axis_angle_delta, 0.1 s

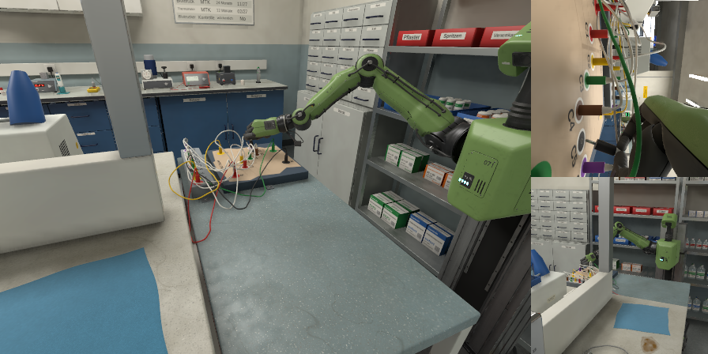R 652 -506 73, 47 -70 -53, 88 40 25, 0, tips 16 37 106, 19 52 108, 7 46 62, -10 43 56. Base. Camera 814 493 411, -20 -87 -45, -97 22 1

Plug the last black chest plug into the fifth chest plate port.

position: -0.1 0.4 0.1; rotation: -0.57 0.57 0.59 5.1; thumb: 0.2 0.7 -0.3; index: 0.1 -0.6 -0.3; middle: 0.0 0.0 0.0; ring: 0.0 0.0 0.0
base: 0.0 0.0 0.0
